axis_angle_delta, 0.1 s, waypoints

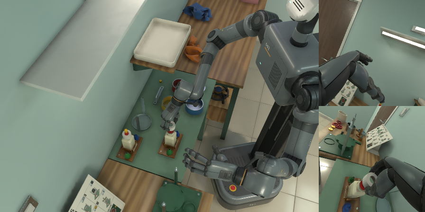R 554 -38 209, 1 3 -100, 84 54 2, 39, tips 17 20 123, 26 75 125, 6 75 124, -13 42 57. L 525 332 608, 32 -89 -31, -91 -20 -36, 96, tips 17 13 122, 29 -106 124, 6 -107 125, -18 -107 121. Base. Camera 734 793 1564, -9 -58 -81, -98 19 -3

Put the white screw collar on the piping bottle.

right position: 0.0 0.0 -1.5; rotation: -0.93 -0.33 0.18 1.1; gripper: 2.5; thumb: 0.1 1.8 -0.3; index: -0.1 -1.0 -0.1; middle: 0.0 -1.0 -0.2; ring: 0.0 -0.1 0.1
left position: 0.0 0.0 -0.1
base: 0.0 0.0 0.0
